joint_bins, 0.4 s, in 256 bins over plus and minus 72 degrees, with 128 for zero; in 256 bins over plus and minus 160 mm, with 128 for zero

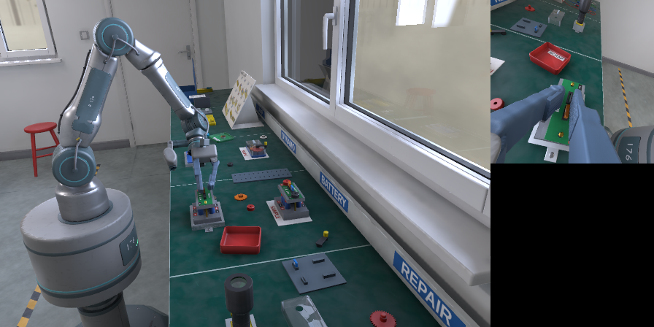R joints -28 21 129 -57 63 -34, 433 3 109, 17 -75 -64, -97 -24 1, 14. Torso joints 64. Base. Camera 647 -1026 629, -7 92 -39, 100 5 -5

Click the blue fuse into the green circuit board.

128 126 128 129 129 126 40 128 128 128 128
